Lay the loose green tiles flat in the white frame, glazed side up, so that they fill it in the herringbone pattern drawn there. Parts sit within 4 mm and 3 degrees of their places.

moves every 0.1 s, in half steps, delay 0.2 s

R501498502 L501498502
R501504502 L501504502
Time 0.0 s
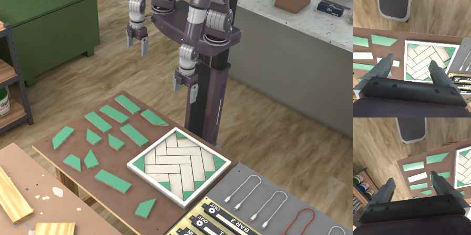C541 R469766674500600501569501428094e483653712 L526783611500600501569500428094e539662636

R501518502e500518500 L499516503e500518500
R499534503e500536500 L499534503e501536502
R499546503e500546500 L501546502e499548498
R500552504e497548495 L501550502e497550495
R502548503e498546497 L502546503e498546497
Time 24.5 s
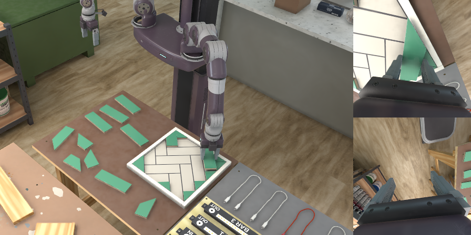C541 R402793733500600500568500427094e432673735 L556835567500600501600500508051e551713594

L501508502
L503506501
L503502501
L504500502
L504500502
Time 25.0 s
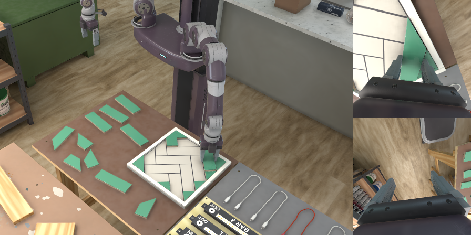C541 R402793733500600500568500427094e432673735 L556837567500600500600500509051e550716593

hold
hold
hold
L499498503500500500510
L499498503500500500504
hold
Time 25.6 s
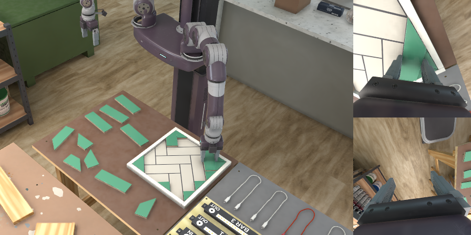C541 R402793733500600500568500427094e432673735 L556838567500600500600500509051e551716593

L501498502
hold
hold
L501486502
L498474504499500503511
L488466515499498503500
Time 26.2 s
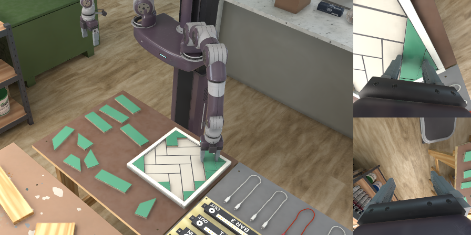C541 R402793733500600500568500427094e432673735 L556838567500600501600500509055e551716593

L475466527500494500500
L456478546500492500500
L437492562500488500500
L422498576500484500500
L413498584500482500500
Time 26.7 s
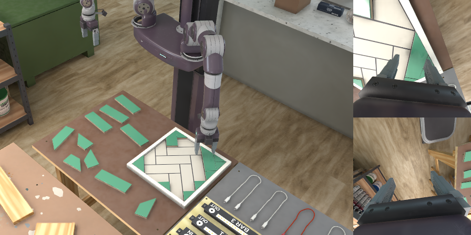C541 R402793733500600500568500427094e432673735 L549831574500600500599500513066e548708596

Re498500501 L415498583501484502500e431488521
L420498580501484502500
L418498581501484502500
L413498584501482502500
L408498587501482502500
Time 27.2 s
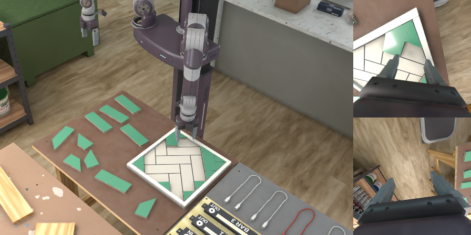C541 R402793733500600500568500427094e432673735 L528831594500600500596500528066e530704600

L408498592501482502500
L408500592501482502500
L407500590501482502500
L407500590501482502500
L408500592502480503500
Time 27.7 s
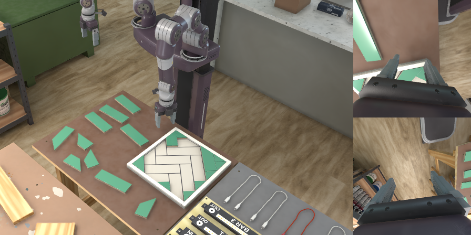C541 R402793733500600500568500427094e432673735 L504831617501600500590499543066e504704612

L409500593502480503500
L410498590502482503500
L408498592501482502500
L407500590501482502500
L415508583501484502500
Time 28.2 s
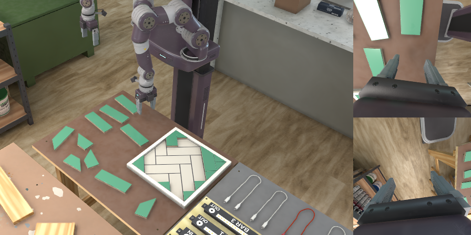C541 R402793734500600500568500427094e432673735 L480831641501600499581500558066e479704638

L425516572501486502500
L442518554501488502500
L459516537501492502500
L475508520501496502500
L486502508501498502500
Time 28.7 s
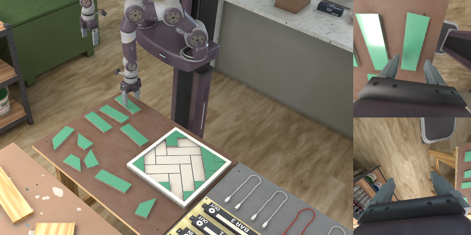C541 R402793734500600500568500427094e432673735 L461834659501600499573500569066e468707659

L495498503
hold
L500498500
hold
hold
hold
